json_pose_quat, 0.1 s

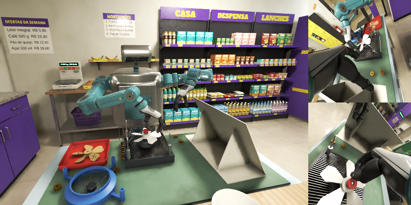R 536 38 922, 0 -1 -100, 28 96 0, 26, tips 22 27 123, 24 68 125, 6 68 125. L 417 235 995, 1 0 -100, -57 82 0, 96, tips 15 12 123, 24 -106 124, 6 -106 126. Base. Camera 1263 -117 1291, -94 20 -28, 21 98 -1
{"right": {"position": [0.536, 0.038, 0.922], "rotation": [0.001, 0.140, 0.990, -0.003], "gripper": 0.026, "thumb": [0.022, 0.027, 0.123], "index": [0.024, 0.068, 0.125], "middle": [0.006, 0.068, 0.125]}, "left": {"position": [0.417, 0.235, 0.995], "rotation": [0.003, -0.296, 0.955, -0.002], "gripper": 0.096, "thumb": [0.015, 0.012, 0.123], "index": [0.024, -0.106, 0.124], "middle": [0.006, -0.106, 0.126]}, "base": [0.000, 0.000, 0.000]}

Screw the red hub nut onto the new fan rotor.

{"right": {"position": [0.546, 0.024, 0.921], "rotation": [0.000, 0.068, 0.998, -0.003], "gripper": 0.028, "thumb": [0.014, 0.026, 0.123], "middle": [0.006, 0.067, 0.125]}, "left": {"position": [0.418, 0.235, 0.995], "rotation": [0.002, -0.296, 0.955, -0.001], "index": [0.024, -0.106, 0.125], "middle": [0.006, -0.107, 0.126]}}
